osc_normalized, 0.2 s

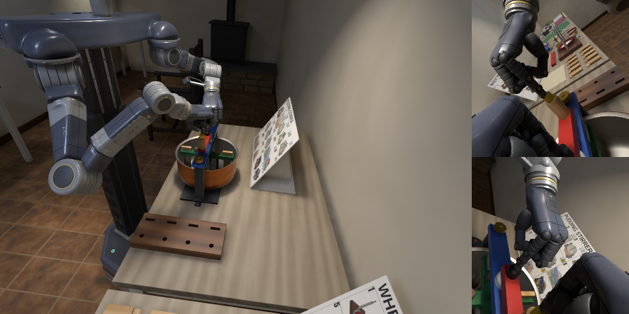R 393 36 273, 6 26 -96, 18 95 26, 0, tips 21 44 80, 17 48 124, 6 44 74, -10 40 66, -22 39 60. L 356 119 239, 16 -23 -96, -54 79 -28, 0, tips 21 -44 80, 17 -47 124, 7 -43 74, -10 -40 66, -22 -39 60. Base. Camera 847 -566 696, -38 73 -57, 86 50 7

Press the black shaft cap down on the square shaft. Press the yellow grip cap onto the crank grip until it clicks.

[0.013, 0.003, 0.043, 0.000, 0.000, 0.000, 1.00, 0.000, 0.000, 0.000, -0.004, 0.006, 0.000, 0.000, 0.000, 0.000, 0.000, 0.000, 0.000, 0.000, 0.000, 0.000, 0.002, 0.002, -0.001, 0.000, 0.000, 0.000, 1.00, 0.000, 0.000, 0.000, 0.000, 0.000, 0.000, 0.000, 0.000, 0.000, 0.000, 0.000, 0.000, 0.000, 0.000, 0.000, 0.000, 0.000, 0.000]
